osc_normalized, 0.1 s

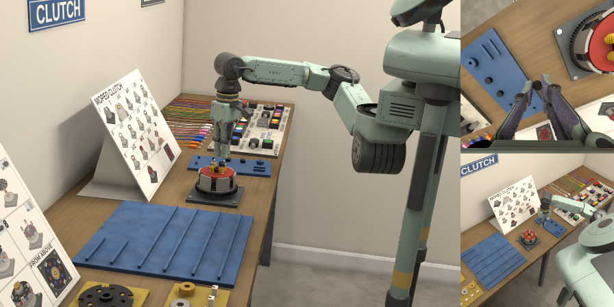R 667 -37 904, 1 0 -100, 17 99 0, 14. Base. Camera -13 1371 1426, 40 -86 -32, -89 -44 6

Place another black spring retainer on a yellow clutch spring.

[-0.029, 0.120, 0.069, -0.004, 0.001, -0.075, 0.80, 0.000, 0.000, 0.000]
